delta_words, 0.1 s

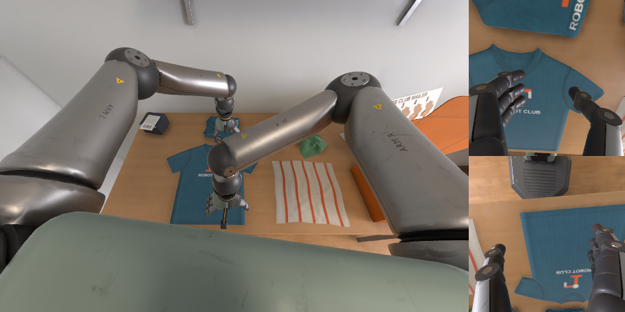R -26 600 152, -3 100 -5, -100 -3 1, 126, tips 0 -75 145, 23 74 147, 0 74 147, -23 74 147. L -39 632 514, 0 100 0, 100 0 0, 66, tips 0 43 145, 23 -41 147, 0 -41 147, -23 -41 147. Base. Head 7 57. Camera 1566, 0 84 54, 100 0 0

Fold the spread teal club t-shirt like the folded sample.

R left 3 down 2 near 3 tipaway 1 ccw 1 tipright 1r500500500 L right 0 tipaway 0 close 1t500500500i500500500m500500500r500500500 E500500
